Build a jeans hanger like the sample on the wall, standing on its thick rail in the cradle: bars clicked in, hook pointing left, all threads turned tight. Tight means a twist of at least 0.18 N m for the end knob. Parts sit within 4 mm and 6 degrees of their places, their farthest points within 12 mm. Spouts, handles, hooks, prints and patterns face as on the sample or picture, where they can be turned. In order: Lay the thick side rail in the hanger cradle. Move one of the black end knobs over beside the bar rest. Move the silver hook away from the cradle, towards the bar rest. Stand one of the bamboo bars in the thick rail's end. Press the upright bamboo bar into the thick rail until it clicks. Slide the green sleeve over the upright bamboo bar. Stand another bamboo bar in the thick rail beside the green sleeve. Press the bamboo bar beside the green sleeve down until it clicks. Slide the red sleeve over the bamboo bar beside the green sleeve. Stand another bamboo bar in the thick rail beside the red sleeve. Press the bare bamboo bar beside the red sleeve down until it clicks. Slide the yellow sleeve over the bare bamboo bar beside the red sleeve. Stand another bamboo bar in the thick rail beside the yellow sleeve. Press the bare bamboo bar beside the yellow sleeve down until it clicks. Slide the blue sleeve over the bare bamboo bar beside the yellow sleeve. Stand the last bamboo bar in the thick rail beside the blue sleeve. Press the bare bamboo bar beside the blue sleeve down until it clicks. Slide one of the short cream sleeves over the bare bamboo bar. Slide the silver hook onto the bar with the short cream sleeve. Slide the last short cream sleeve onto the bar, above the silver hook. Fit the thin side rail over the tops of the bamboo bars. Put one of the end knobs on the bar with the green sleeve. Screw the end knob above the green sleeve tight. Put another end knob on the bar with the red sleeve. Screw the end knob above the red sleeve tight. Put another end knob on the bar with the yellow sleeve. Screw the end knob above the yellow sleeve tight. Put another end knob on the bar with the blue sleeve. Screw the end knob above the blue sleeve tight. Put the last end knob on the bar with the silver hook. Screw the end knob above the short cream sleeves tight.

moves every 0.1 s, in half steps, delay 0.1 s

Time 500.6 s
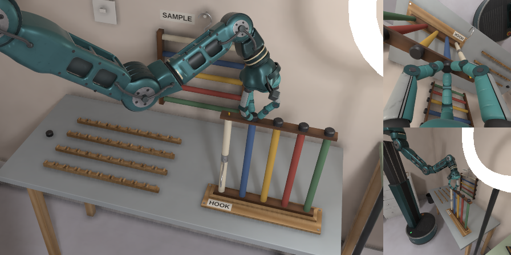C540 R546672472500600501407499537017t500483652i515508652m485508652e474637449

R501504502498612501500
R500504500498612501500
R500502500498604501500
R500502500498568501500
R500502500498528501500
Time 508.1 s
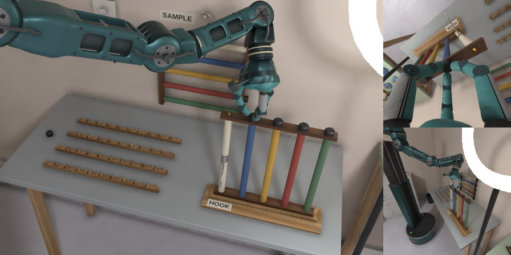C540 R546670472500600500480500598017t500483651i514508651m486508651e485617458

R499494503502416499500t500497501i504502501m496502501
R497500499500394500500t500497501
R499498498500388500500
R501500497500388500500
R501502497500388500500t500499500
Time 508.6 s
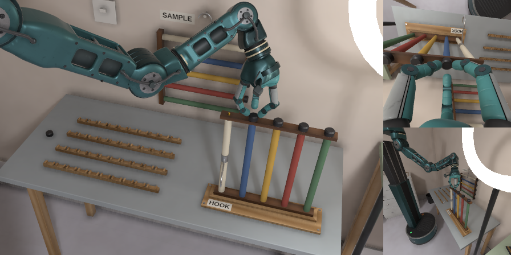C540 R546669473499600500412499548025t500479652i518510652m482510652e476634452

R501504497499390498500i501501500
R499506498501396497500
R499506498502432499500
R500502500500472500500
hold
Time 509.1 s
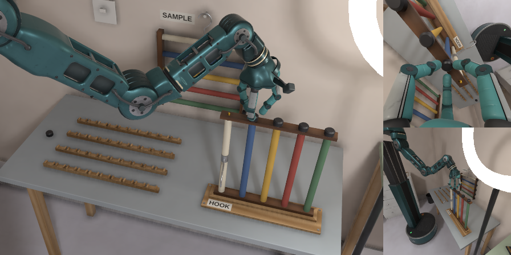C540 R546670472500600500402500481026t500479652i519511652m482510652e473640445

hold
R500508500t500502500i498499500m502499500
R499514498t500504500i497498500m504498500
R499512498t500504500i497498500
R500504500500508500500t500504500i496498500m504498500
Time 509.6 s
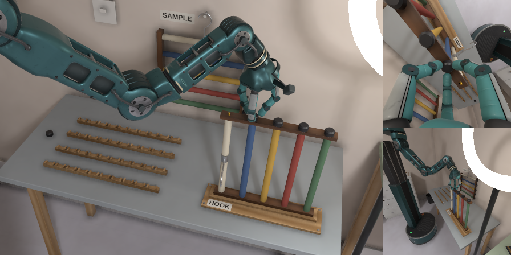C540 R546672473500600500402500481021t500481652i517510652m484509652e473640445

R500502500500544500500t500502499i496498498m504498498
R500504500501584502500t500504497i494496496m507496496
R501504502500606500500i494497497
R501502502498612501500t500504498m505497497
R501502502498612501500
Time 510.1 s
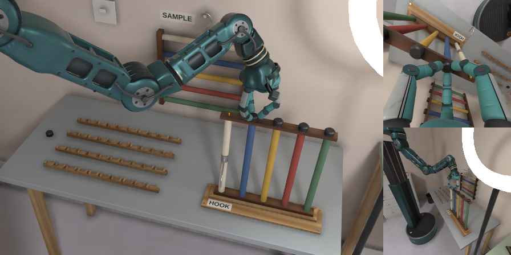C540 R546672473500600501411499546018t500482651i516509651m486508652e475635451

R500502500498612501500
R500502500500612500500m505497498
R500500500500604500500
R500500500498568501500
hold
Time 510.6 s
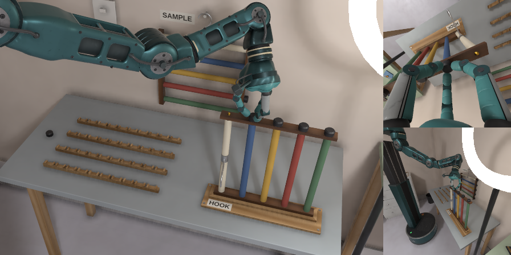C540 R546672472500600500479500598017t500483651i515509651m486508652e485617458

R498502501500504500500
hold
hold
R500492500t500502499i497498498m503498498
R501482502500492500500t500501500i499499500m501499500
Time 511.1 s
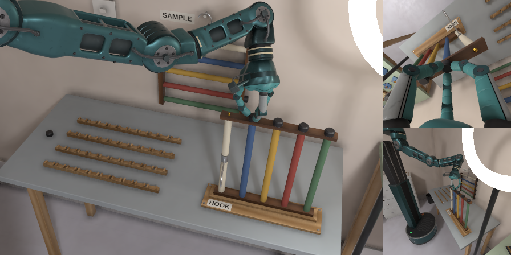C540 R546672472500600500481500598016t500483651i514508651m486508651e485617458

R501484502500456500500t500499500i501501500m499501500
R498494501500416500500t500496501i504503501m495503501
R497500499500394500500t500496501i504503501m495503501
R499498498499390498500t500497501
R501500497499388498500i502501501m498501501
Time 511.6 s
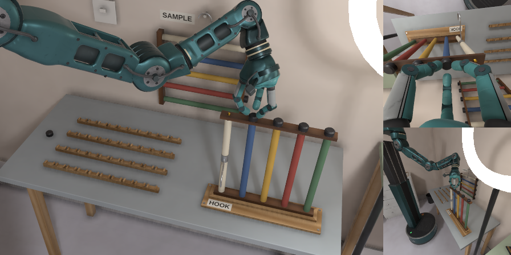C540 R546669473500600500423500564023t500480652i517510652m483510652e477631453

R499502498500388500500
R501504497500390500500t500499500
R502506499502396499500
R502506499502432499500
hold
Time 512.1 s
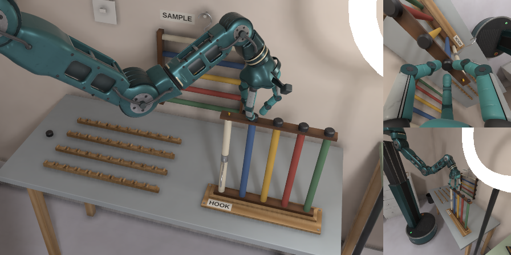C540 R546670473500600500402500483026t500479652i518510652m482510652e473639445

R498500501500496500500
hold
R500502500t500502500i498499500m502499500
R499508498t500504500i496498500m504497500
R499512498t500504500
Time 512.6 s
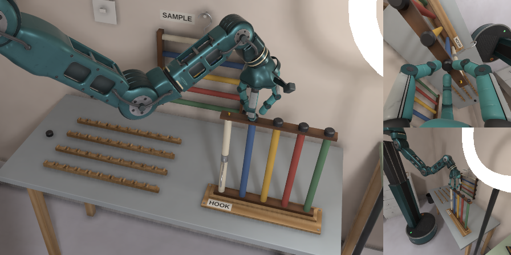C540 R546671473500600500402500481022t500481652i516509652m483510653e473640445

R499510498t500504500i496498500m505497500
R500504500500508500500t500504500i501500500m501500500
R500504500500544500500t500504498i494497497m506496496
R501506502499584503500i493496496m508496495
R499506503499606503500
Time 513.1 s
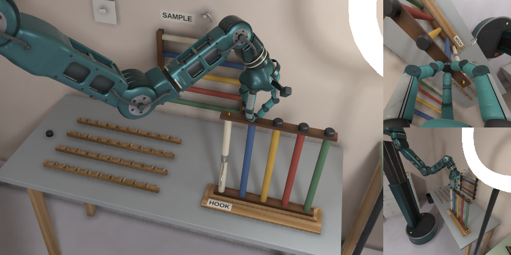C540 R546672472500600501400500509016t500484652i514508652m486508652e473639447

R499504503498612501500m506497497
R500504500499612498500i494497498m505497498
R500504500498612501500t500504498
R500504500498614501500
R500504500498606501500
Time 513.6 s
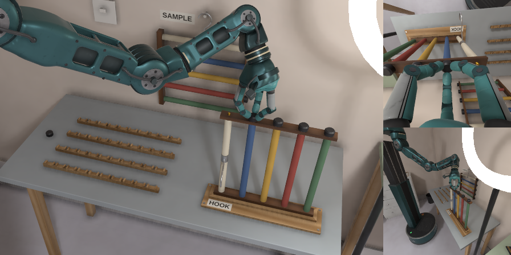C540 R546672473500600501452499588015t500484651i514508652m486508652e481625456

R500502500498568501500
R500502500498528501500
hold
hold
R500492500t500503499i495497498
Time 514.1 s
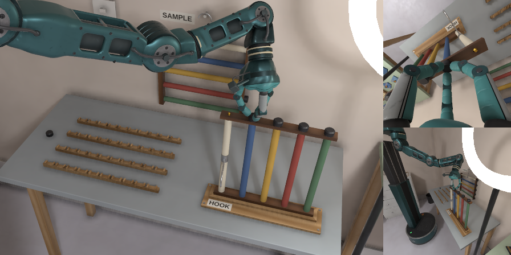C540 R546672472500600500480500598015t500484651i513508652m486508652e485617458

R500484500500494500500t500501500i498499499m502499499
R501486502500458500500t500499500i501501500m499501500
R501494502500416500500t500494501i507504501m493504501
R497500499500392500500
R497500499500388500500t500496501i505503501m495503501
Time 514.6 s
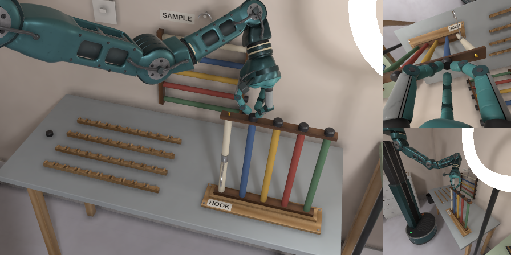C540 R546670473500600500437500578021t500481652i516509651m484509652e479628455

R498500496500390500500t500498501
R501500497500390500500
R501504497500388500500
R500508500502396499500
R501506497502432499500
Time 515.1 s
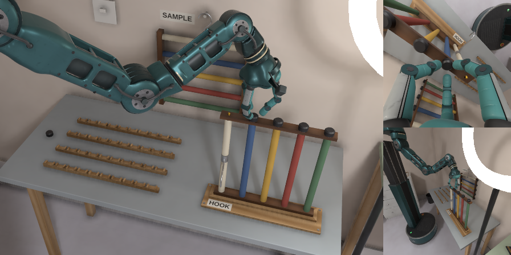C540 R546670473500600500400500493026t500479652i518511652m481511652e473639446

hold
R500500500500496500500
hold
Rt500503500i498499500m502499500
R498508501t500505500i496498500m504498500
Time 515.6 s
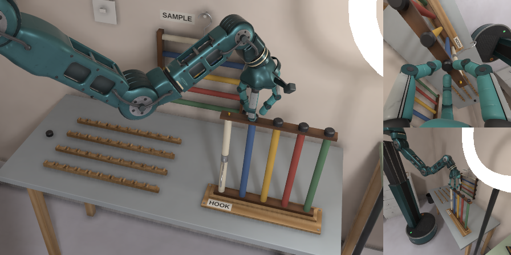C540 R546671473500600500402500481025t500480652i518511652m482511652e473640445

R497512499t500505500
R499510498t500505500i496498500m504498500
R500504500500508500500t500499500i501500500m504498500
R500504500500544500500t500501499i499499499m501499499
R498506501498584501500t500506497i493496496m507496496
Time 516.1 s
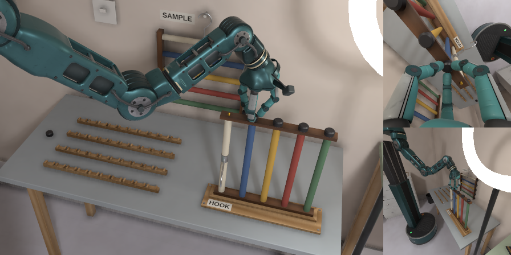C540 R546672472500600501400500492018t500483652i516509652m486508653e473640446

R501504502499606503500m506497497
R501504502500612500500
R498504501500612500500i494496498
R498504501498612501500
R498504501499614503500
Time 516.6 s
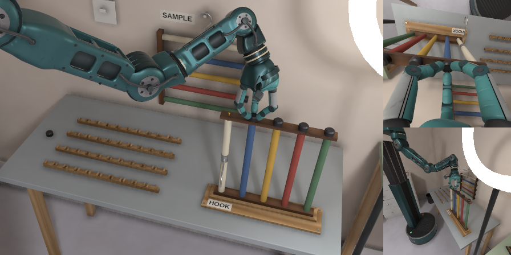C540 R546672472500600501428500570016t500484652i514508652m486508652e476633453

R498504501498606501500
R497502499498568501500
R497502499498528501500
hold
hold
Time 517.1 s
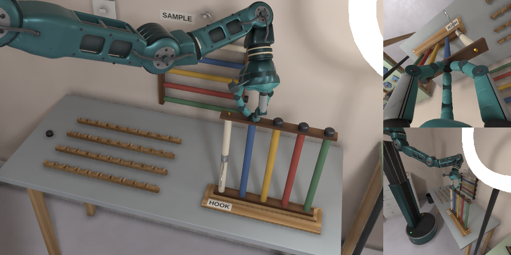C540 R546672472501600500481500598015t500484652i514508652m486508652e484618458

R498494501t500504498i496497498m504498498
R500484500501494502500t500501499i499499499m501499499
R501486502501456502500t500499500i501501500m499500500
R501494502500416500500t500494501i506503501m495503501
R497500499500394500500t500493501i506503501m494503501
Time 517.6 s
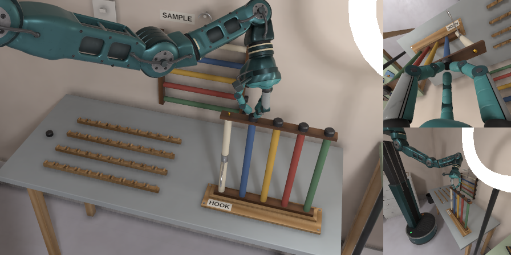C540 R546670473499600501462499592014t500485651i513508651m487508651e483620457

R497498499499390498500t500495501
R499500498499390498500i502501501
R499502498500388500500
R501504497500388500500
R501506497500396500500
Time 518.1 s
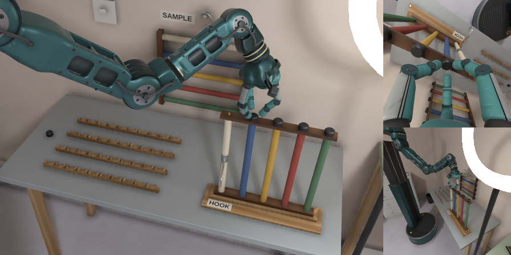C540 R546670473500600500402500520026t500479652i518511653m482510652e474636450

R501506497502434499500
R502502499502474499500
hold
hold
R498508501t500503500i497498500m502499500
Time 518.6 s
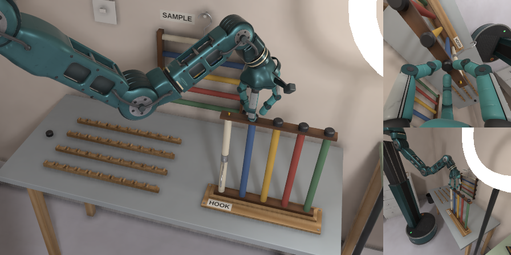C540 R546671473500600500402500481026t500479652i518511653m482510652e473640445

R498514501t500505500i495497500m504498500
Rt500505500
R500504500500508500500i499500500m504498500
R500504500498544501500t500503498i495497497m503498498
R501504502499582503500t500506497i492495495m506496496
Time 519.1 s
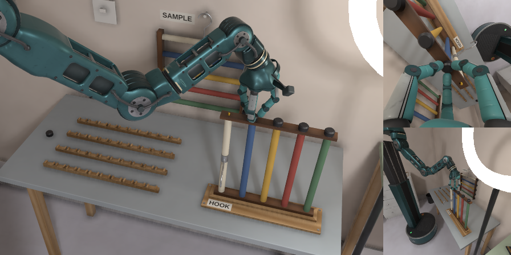C540 R546672472500600500401500486019t500483653i516509653m485509653e473640445

R501504502500606500500i492495496
R499502503500612500500t500505498i493496497
R498502501498612501500m505497498
R500502500498612501500
R500502500498612501500
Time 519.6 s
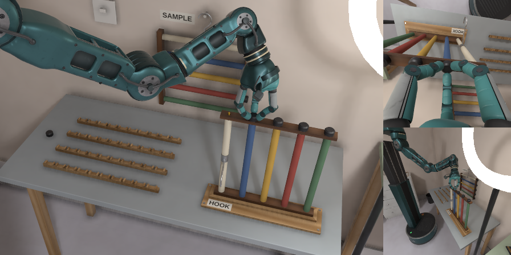C540 R546672472500600501436499577017t500484652i515508652m486508651e478629454

R501502502498606501500
R500502500498568501500
hold
R499502498500504500500
R500502500
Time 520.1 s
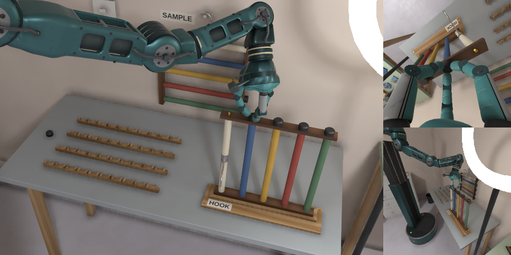C540 R546672472500600500481500598016t500484652i514508652m486508651e485617458

hold
hold
R501492502t500503499i495497498m503498499
R501484502500492500500t500501499i498499499m501499499
R501486502500456500500t500499500i501501500m499500500
